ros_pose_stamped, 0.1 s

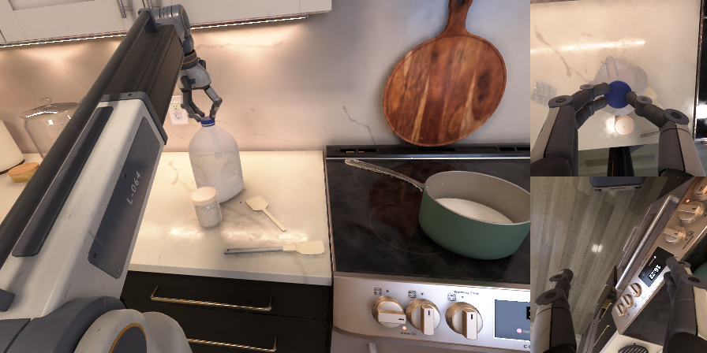R 662 -16 162, 0 0 -100, 0 100 0, 126, tips 0 -75 146, 12 74 147, -12 74 147. L 289 780 261, 16 20 -97, 81 -59 1, 24, tips 0 19 142, 12 -21 145, -12 -24 146. Camera 213 7 483, 25 82 -51, 94 -34 -8
right_pose: {position: {x: 0.6619, y: -0.0157, z: 0.1617}, orientation: {x: 0.000, y: -1.000, z: -0.001, w: 0.000}}
right_gripper: {position: 0.1261}
right_thumb: {thumb_x: 0.0000, thumb_y: -0.0749, thumb_z: 0.1456}
right_index: {index_x: 0.0115, index_y: 0.0736, index_z: 0.1467}
right_middle: {middle_x: -0.0115, middle_y: 0.0736, middle_z: 0.1467}
left_pose: {position: {x: 0.2893, y: 0.7804, z: 0.2614}, orientation: {x: -0.884, y: -0.450, z: -0.119, w: 0.054}}
left_gripper: {position: 0.0237}
left_thumb: {thumb_x: 0.0000, thumb_y: 0.0186, thumb_z: 0.1425}
left_index: {index_x: 0.0115, index_y: -0.0207, index_z: 0.1451}
left_middle: {middle_x: -0.0115, middle_y: -0.0235, middle_z: 0.1457}

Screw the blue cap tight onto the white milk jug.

right_pose: {position: {x: 0.6625, y: -0.0145, z: 0.1615}, orientation: {x: 0.000, y: -1.000, z: 0.000, w: 0.001}}
left_pose: {position: {x: 0.2889, y: 0.7819, z: 0.2450}, orientation: {x: -0.891, y: -0.439, z: -0.106, w: 0.052}}
left_gripper: {position: 0.0087}
left_thumb: {thumb_x: 0.0000, thumb_y: 0.0005, thumb_z: 0.1355}
left_index: {index_x: 0.0115, index_y: -0.0055, index_z: 0.1402}
left_middle: {middle_x: -0.0115, middle_y: -0.0051, middle_z: 0.1398}
